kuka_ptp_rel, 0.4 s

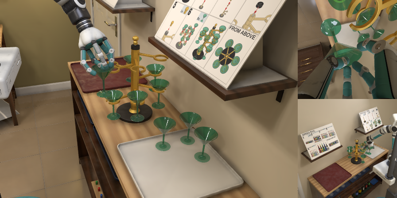R joints -13 1 135 -55 40 105, 499 -33 1161, 38 -45 -81, 52 -62 59, 13, tips 0 -6 146, 43 -15 147, 11 15 147, -11 15 147, -48 -14 147. Torso joints 808. Base. Camera 417 -1045 1587, 21 85 -49, 97 -23 4

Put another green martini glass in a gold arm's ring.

PTP_REL {A1 -13.05, A2 -0.17, A3 -2.54, A4 5.70, A5 8.78, A6 5.14}
GRIP(13.3)
